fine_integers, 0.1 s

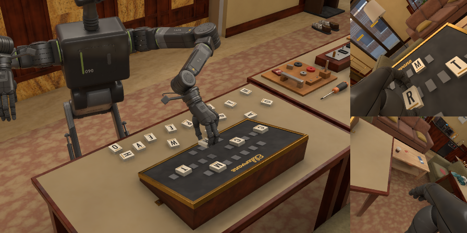R 368 -360 216, -1 0 -100, 99 -15 -1, 96, tips 15 -12 123, 21 106 124, 4 106 125, -13 107 122, -28 104 102. L 668 252 117, 20 8 -98, -93 -30 -22, 40, tips 15 -18 124, 24 -73 125, 6 -73 125, -10 -43 56, -22 -42 50. Base. Camera 1721 -274 996, -78 30 -55, 36 93 0
36757,-35954,21567,-23761,-20515,99,9600,1495,-1204,12306,2111,10565,12424,395,10633,12532,-1254,10668,12163,-2814,10436,10223,66842,25189,11689,-23904,17350,-1809,4038,1536,-1790,12422,2372,-7326,12515,645,-7329,12518,-1009,-4320,5584,-2197,-4186,5049,0,0,0

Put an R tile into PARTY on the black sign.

36769,-35975,21561,-23759,-20517,104,9600,1492,-1200,12307,2112,10562,12425,393,10631,12533,-1256,10666,12164,-2815,10434,10224,69857,20358,11278,-23720,17223,-1959,2590,1715,-4176,11842,2256,-6170,12252,598,-6063,12125,-1021,-4342,5572,-2157,-4188,5039,15,7,0
